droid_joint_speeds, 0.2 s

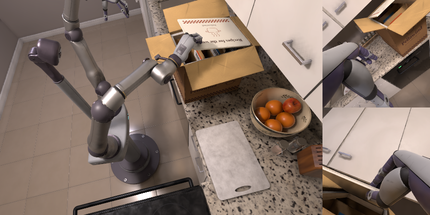R joints -39 29 76 -3 -14 -3, 627 105 433, 66 63 -41, 41 16 90, 3, tips 19 25 136, 22 43 133, 6 45 134, -12 53 133. L joints -30 -14 57 -35 107 4, 236 413 434, 0 0 -100, -100 0 0, 106, tips 17 12 136, 28 -115 137, 5 -116 138, -18 -116 134. Camera 462 -597 1010, -5 53 -85, 99 -10 -12

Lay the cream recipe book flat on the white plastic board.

[0.00, 0.00, 0.05, 0.02, -0.25, 0.03, 1.00, 0.000, 0.022, -0.004, 0.000, 0.000, 0.000, 0.000, 0.000, 0.000, 0.000, 0.000, 0.000, 0.00, 0.00, 0.00, 0.00, 0.00, 0.00, 0.00, 0.000, 0.000, 0.000, 0.000, 0.000, 0.000, 0.000, 0.000, 0.000, 0.000, 0.000, 0.000]
